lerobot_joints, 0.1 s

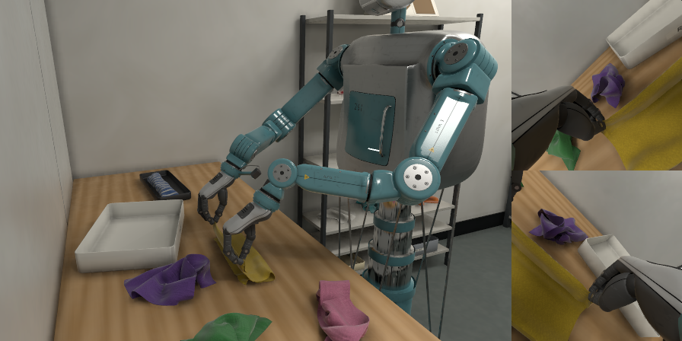R joints 47 19 -60 79 15 -66 54, 563 -111 73, 0 0 -100, 100 0 0, 0, tips 15 44 122, 19 56 125, 4 53 123. L joints 38 14 -41 78 9 -67 38, 571 130 73, 0 0 -100, -100 1 0, 0, tips 16 -44 123, 20 -57 125, 4 -52 123. Torso joints 376. Base. Camera 849 914 532, -36 -89 -29, -92 38 -2
{"right_j1.pos": 46.8, "right_j2.pos": 19.4, "right_j3.pos": -59.7, "right_j4.pos": 79.4, "right_j5.pos": 15.5, "right_j6.pos": -66.3, "right_j7.pos": 54.3, "right_grip.pos": 0, "right_thumb_x.pos": 15.1, "right_thumb_y.pos": 44.1, "right_thumb_z.pos": 122.1, "right_index_x.pos": 19.5, "right_index_y.pos": 55.6, "right_index_z.pos": 124.7, "right_middle_x.pos": 4.0, "right_middle_y.pos": 53.0, "right_middle_z.pos": 123.3, "left_j1.pos": 38.0, "left_j2.pos": 13.8, "left_j3.pos": -40.7, "left_j4.pos": 78.3, "left_j5.pos": 9.1, "left_j6.pos": -66.7, "left_j7.pos": 38.1, "left_grip.pos": 0, "left_thumb_x.pos": 15.9, "left_thumb_y.pos": -44.0, "left_thumb_z.pos": 122.6, "left_index_x.pos": 20.3, "left_index_y.pos": -56.6, "left_index_z.pos": 124.9, "left_middle_x.pos": 4.2, "left_middle_y.pos": -51.5, "left_middle_z.pos": 123.2, "t1.pos": 375.8, "forward.pos": 0.0, "left.pos": 0.0, "turn_left.pos": 0.0}

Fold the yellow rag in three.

{"right_j1.pos": 47.3, "right_j2.pos": 18.8, "right_j3.pos": -59.5, "right_j4.pos": 77.8, "right_j5.pos": 17.3, "right_j6.pos": -66.4, "right_j7.pos": 53.1, "right_grip.pos": 0, "right_thumb_x.pos": 17.7, "right_thumb_y.pos": 63.0, "right_thumb_z.pos": 113.0, "right_index_x.pos": 19.6, "right_index_y.pos": 39.6, "right_index_z.pos": 117.7, "right_middle_x.pos": 4.5, "right_middle_y.pos": 48.5, "right_middle_z.pos": 121.4, "left_j1.pos": 38.8, "left_j2.pos": 13.2, "left_j3.pos": -40.7, "left_j4.pos": 76.3, "left_j5.pos": 10.2, "left_j6.pos": -67.2, "left_j7.pos": 37.3, "left_grip.pos": 0, "left_thumb_x.pos": 18.1, "left_thumb_y.pos": -63.7, "left_thumb_z.pos": 113.3, "left_index_x.pos": 19.8, "left_index_y.pos": -40.1, "left_index_z.pos": 117.8, "left_middle_x.pos": 4.7, "left_middle_y.pos": -47.9, "left_middle_z.pos": 121.8, "t1.pos": 375.8, "forward.pos": 0.0, "left.pos": -0.2, "turn_left.pos": 0.0}
